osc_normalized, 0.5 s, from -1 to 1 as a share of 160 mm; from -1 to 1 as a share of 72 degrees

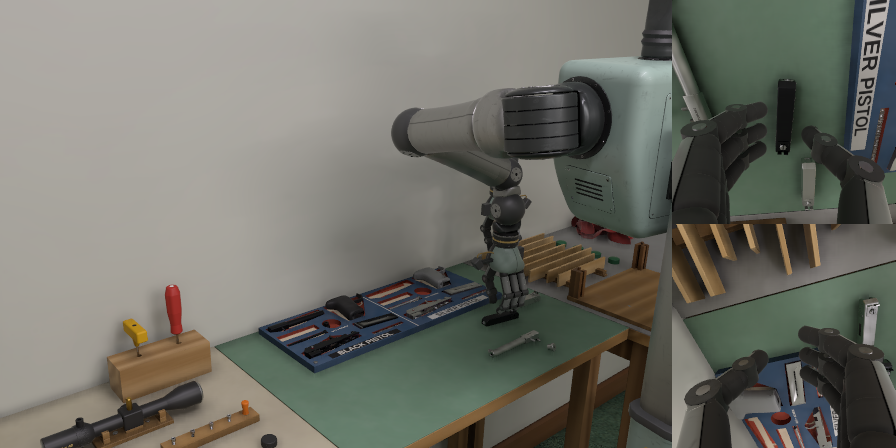R 591 -161 106, 0 0 -100, -100 0 0, 30, tips 0 -25 145, 23 23 147, 0 23 147, -23 23 147. L 411 -23 53, 0 0 -100, 100 -3 0, 34, tips 0 27 145, 23 -25 146, 0 -25 146, -23 -25 147. Base. Camera -703 1000 739, 84 -44 -32, -46 -89 0

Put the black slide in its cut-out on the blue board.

[0.000, 0.000, 0.000, 0.000, 0.000, 0.000, 0.52, 0.000, 0.000, 0.000, 0.000, 0.000, 0.000, 0.000, 0.000, 0.000, 0.000, 0.000, 0.000, 0.001, -0.005, -0.062, 0.001, 0.000, 0.004, 0.46, 0.000, 0.000, 0.000, 0.000, 0.000, 0.000, 0.000, 0.000, 0.000, 0.000, 0.000, 0.000, 0.000, 0.000, 0.000]
